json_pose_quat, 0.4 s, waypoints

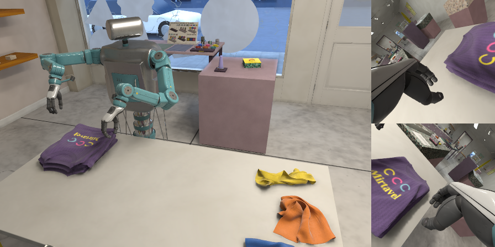R 550 -185 1002, 0 1 -100, 98 21 0, 41, tips 15 19 124, 21 75 125, 4 75 126. L 623 217 963, 5 -1 -100, -97 22 -5, 30, tips 15 -25 125, 21 -69 125, 4 -69 125. Base. Camera 1527 995 1618, -81 -34 -48, -37 93 -4
{"right": {"position": [0.550, -0.185, 1.002], "rotation": [0.001, -0.627, -0.779, -0.002], "gripper": 0.041, "thumb": [0.015, 0.019, 0.124], "index": [0.021, 0.075, 0.125], "middle": [0.004, 0.075, 0.126]}, "left": {"position": [0.623, 0.217, 0.963], "rotation": [0.018, -0.625, 0.781, -0.018], "gripper": 0.030, "thumb": [0.015, -0.025, 0.125], "index": [0.021, -0.069, 0.125], "middle": [0.004, -0.069, 0.125]}, "base": [0.000, 0.000, 0.000]}

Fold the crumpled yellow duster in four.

{"right": {"position": [0.550, -0.185, 1.003], "thumb": [0.015, 0.020, 0.124]}, "left": {"rotation": [0.018, -0.625, 0.780, -0.018], "thumb": [0.015, -0.024, 0.125], "index": [0.021, -0.070, 0.126], "middle": [0.004, -0.070, 0.125]}, "base": [0.005, 0.036, 0.002]}
